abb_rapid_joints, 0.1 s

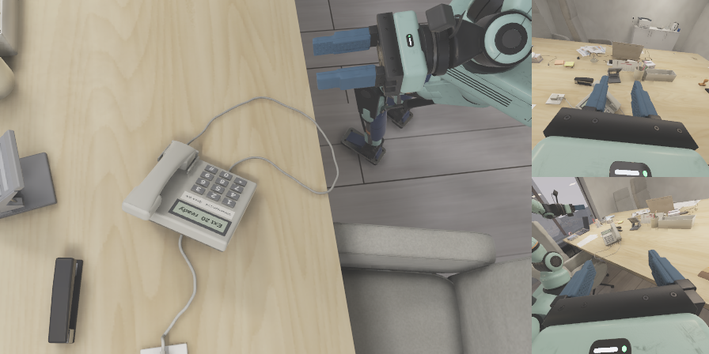R joints 9 18 -1 94 60 89 64, 367 -99 1075, -4 99 -14, 99 2 -12, 94. L joints 76 -32 -15 131 101 50 57, 98 569 1152, 73 65 -21, 65 -76 -7, 42. Torso joints 275. Camera -10 909 1740, 12 -27 -95, -79 -61 8
T_ROB_R: MoveAbsJ [9.4,17.9,-1.2,94.0,59.9,89.3,63.6], vmax, fine, tool0;
T_ROB_R: g_MoveTo 94.0;
T_ROB_L: MoveAbsJ [76.3,-31.5,-14.8,130.5,100.8,50.1,56.8], vmax, fine, tool0;
T_ROB_L: g_MoveTo 42.0;
Set_torso [274.8];

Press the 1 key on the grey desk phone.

T_ROB_L: MoveAbsJ [76.5,-25.6,-12.0,127.8,100.6,42.0,64.1], vmax, fine, tool0;
T_ROB_L: g_MoveTo 2.0;
